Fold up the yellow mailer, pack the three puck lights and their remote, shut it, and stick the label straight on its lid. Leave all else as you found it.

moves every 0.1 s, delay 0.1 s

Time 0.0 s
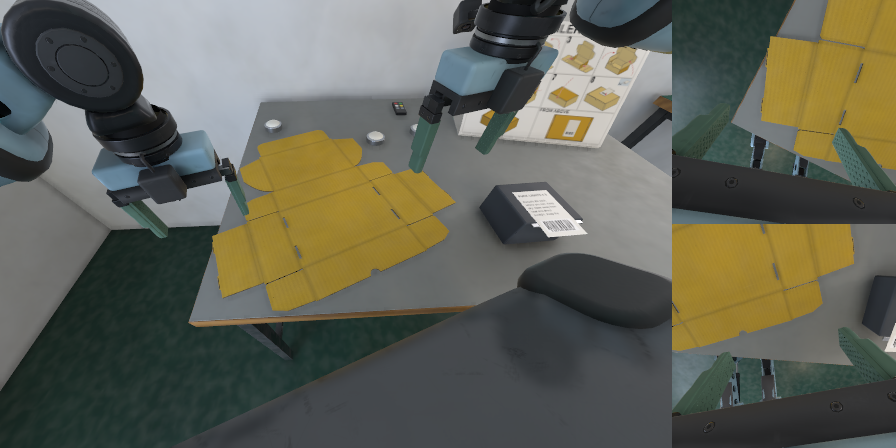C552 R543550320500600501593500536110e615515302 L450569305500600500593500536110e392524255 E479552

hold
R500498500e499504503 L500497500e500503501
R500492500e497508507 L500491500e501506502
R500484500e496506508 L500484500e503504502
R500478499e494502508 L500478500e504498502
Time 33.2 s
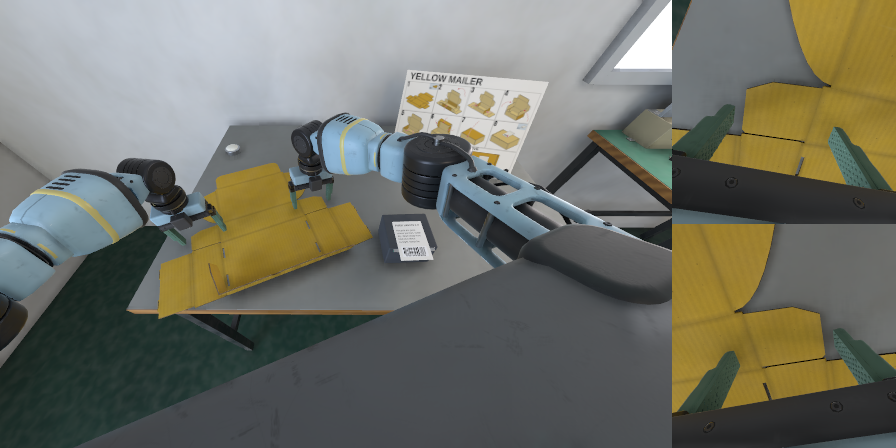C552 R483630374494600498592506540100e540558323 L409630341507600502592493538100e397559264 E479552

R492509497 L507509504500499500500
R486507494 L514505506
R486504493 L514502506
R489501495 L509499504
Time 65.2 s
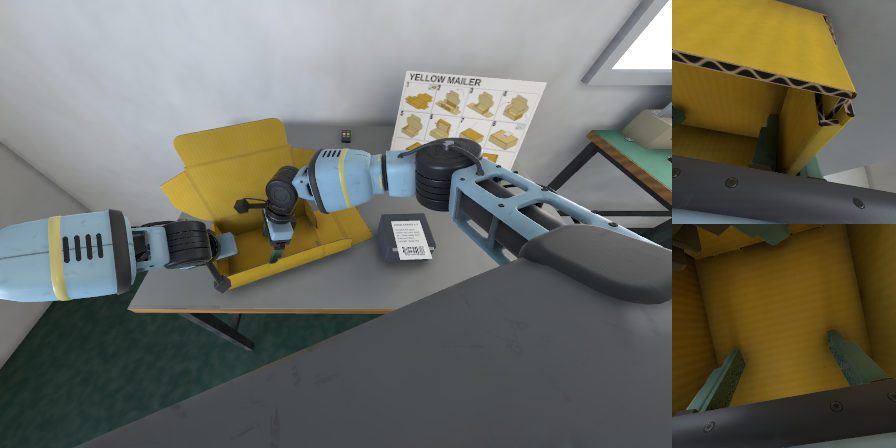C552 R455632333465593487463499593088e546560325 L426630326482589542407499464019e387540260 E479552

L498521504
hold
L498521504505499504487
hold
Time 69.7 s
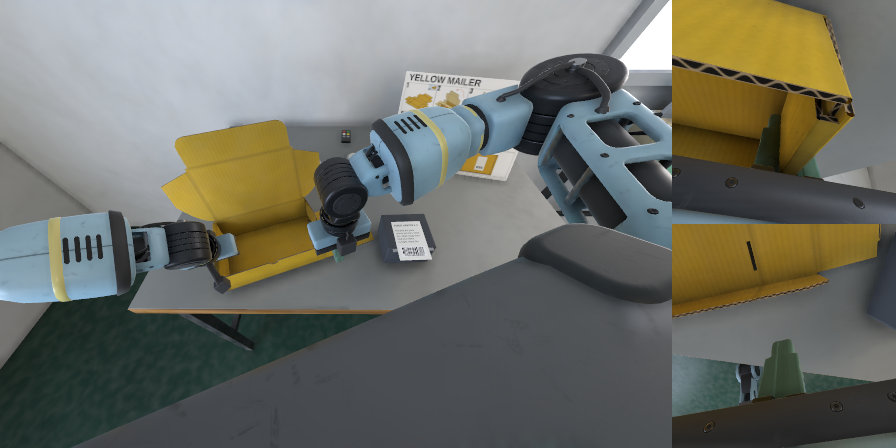C552 R503615314501600501593499538000e574536328 L426631325483589542407499464009e387540259 E479552

R507527519
R510518533e511506499
R508510538e509501499
R501503536e503500500
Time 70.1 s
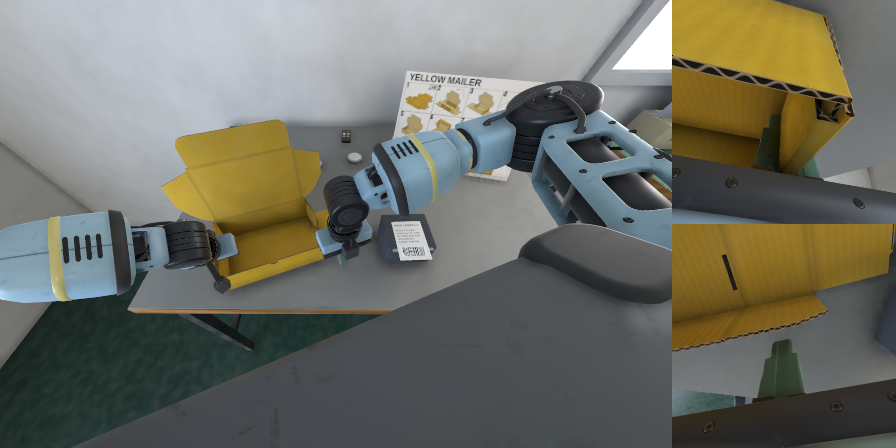C552 R507626323501600501593499537000e577541327 L426630325483589542407499464009e387540259 E479552

R493500533e495501501
R486501529e487502502
R478501523e478503503
R472501517e474503502
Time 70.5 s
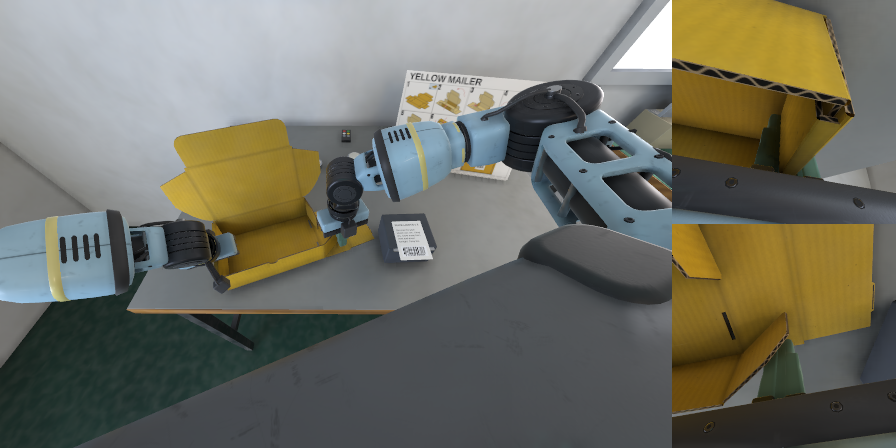C552 R504626336501600501593499538000e571542328 L426630325483589542407499464009e387540259 E479552

R469501509e472504501
R468501502e471503500
R471503494e474504500
R475501489e478502499
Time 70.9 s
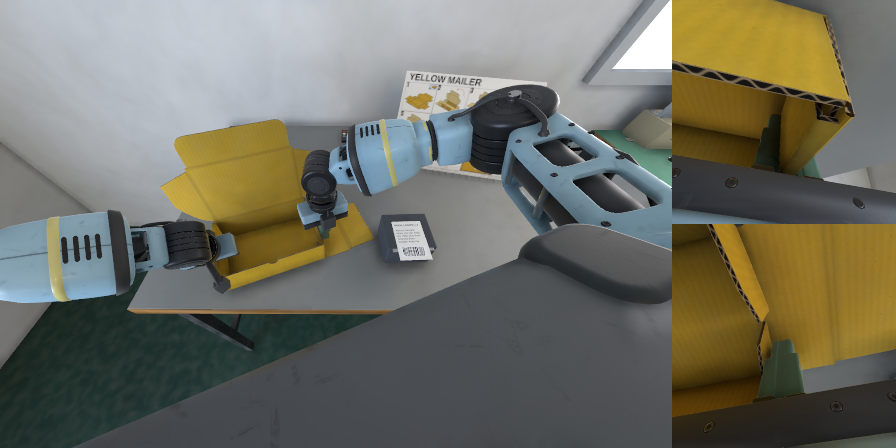C552 R492627339501600501593499538000e562543328 L426630325483589542407499464009e387540259 E479552

R480501483e483500499
R485500478
R494502477
R499497484500500501500
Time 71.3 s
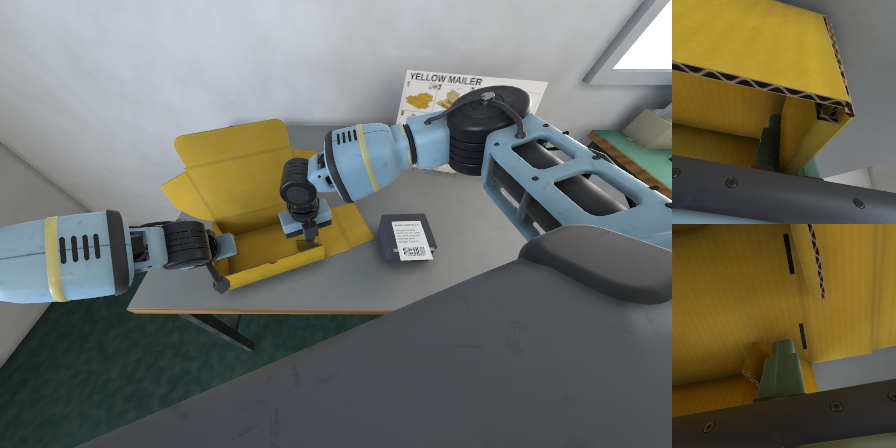C552 R484626332501600501593499538000e554543328 L427630325483589542407499464009e387540258 E479552

R500483499502501503500
R498466515505501506500
R506456525507501508500e527472500
R518456528507501508500 L497511502506499504510
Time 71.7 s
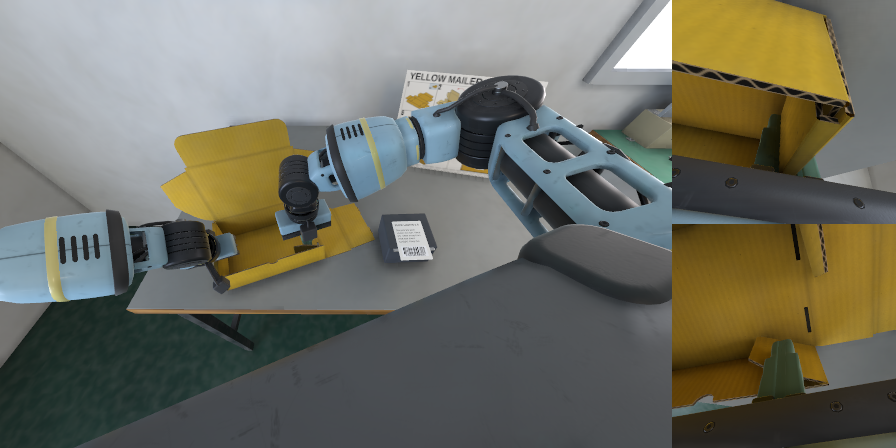C552 R483618330496600505593502537000e558539328 L427630325484589542407499465009e387540258 E479552

R531463531508501509500 L497509502506499504503
R541474532508501509500 L497507502
R546482533508501509500 L497504502
R548489533508501508500e560499483 L497502501504499503488
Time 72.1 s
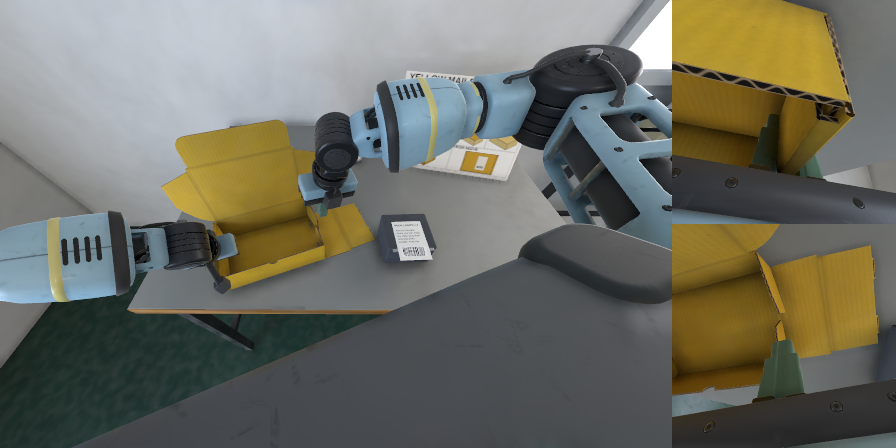C552 R495603343483597517593510536000e578531326 L426630325483589543407499464012e387540258 E479552

R547496532508501508500 L498502501504499502500
R543499529507501508500
R537502526506501507500
R530504523505501505500
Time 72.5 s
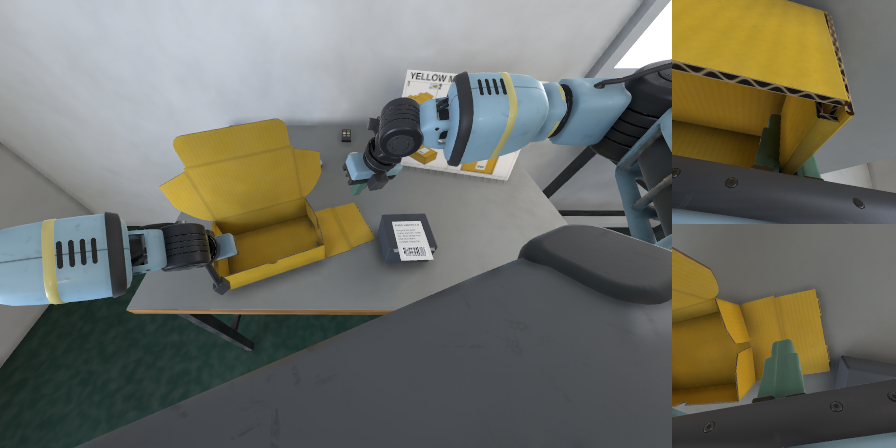C552 R515599355471592528592517536000e603533318 L426629325482588544407499464009e386540258 E479552

R517504514
R506503505501500501500
hold
hold
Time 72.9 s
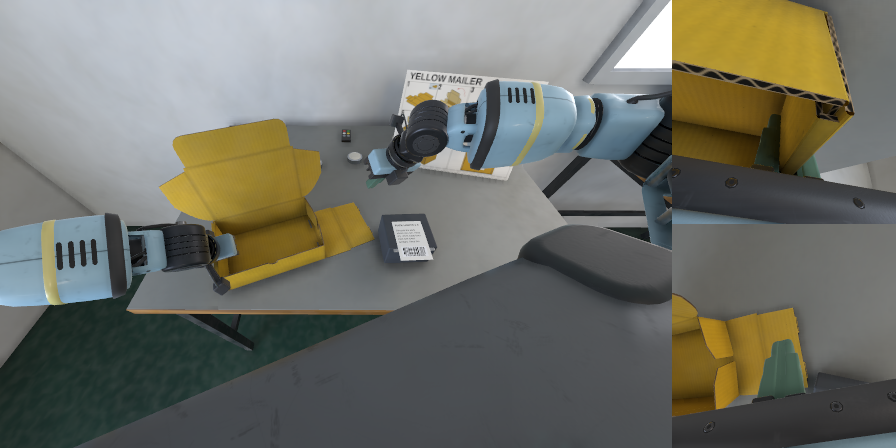C552 R524600362467589533591520537000e610536313 L426629325482588545407499464009e386540258 E479552

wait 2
R499501500
R499501501
R499501501
hold
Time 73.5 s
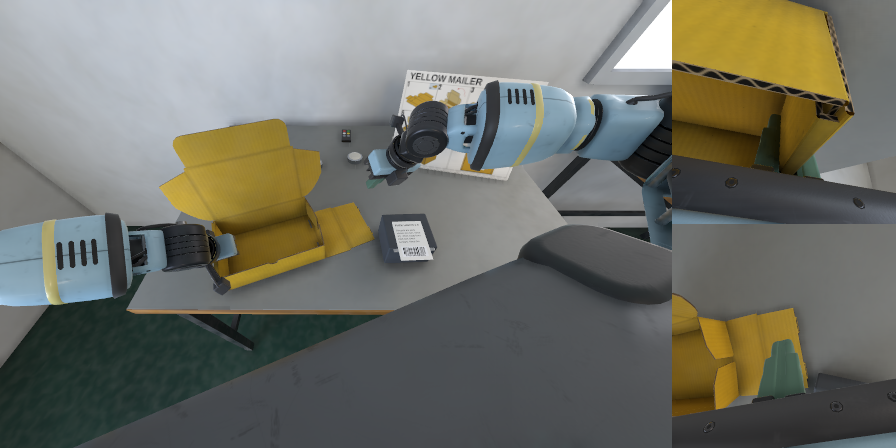C552 R524600362467588533591520537000e610536313 L426629325482588545407499464009e386540258 E479552

hold
R500501499 L497503501503499500500
R500501499500501500500 L497503501504499497500
R500502499 L496503501506500492500
R499502499 L496503501507500488500
